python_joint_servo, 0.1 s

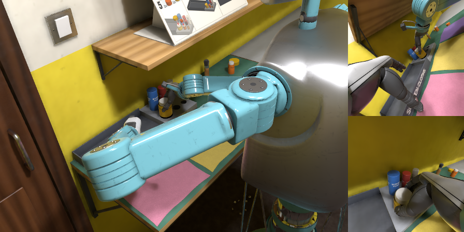R joints 42 -2 -57 85 -19 -91 119, 560 7 85, 48 32 -82, 58 -82 2, 46, tips 15 14 124, 21 75 125, 4 75 125. L joints 98 74 -125 117 15 -3 61, 459 244 117, 27 -26 -93, -68 63 -37, 96, tips 15 12 123, 21 -106 124, 4 -106 125. Torso joints 336. Base. Camera -217 738 813, 57 -57 -60, -75 -66 -9
right.servo_j([0.733, -0.030, -0.987, 1.483, -0.332, -1.593, 2.071])
right.gripper.move(0.046)
right.move_thumb(0.015, 0.014, 0.124)
right.move_index(0.021, 0.075, 0.125)
right.move_middle(0.004, 0.075, 0.125)
left.servo_j([1.708, 1.300, -2.180, 2.039, 0.265, -0.057, 1.059])
left.gripper.move(0.096)
left.move_thumb(0.015, 0.012, 0.123)
left.move_index(0.021, -0.106, 0.124)
left.move_middle(0.004, -0.106, 0.125)
torso.move(0.336)
base.move(0.000, 0.000, 0.000)

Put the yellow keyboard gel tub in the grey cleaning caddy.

right.servo_j([0.731, -0.028, -0.986, 1.478, -0.333, -1.585, 2.073])
right.gripper.move(0.031)
right.move_thumb(0.016, 0.028, 0.123)
right.move_index(0.021, 0.066, 0.124)
right.move_middle(0.004, 0.070, 0.124)
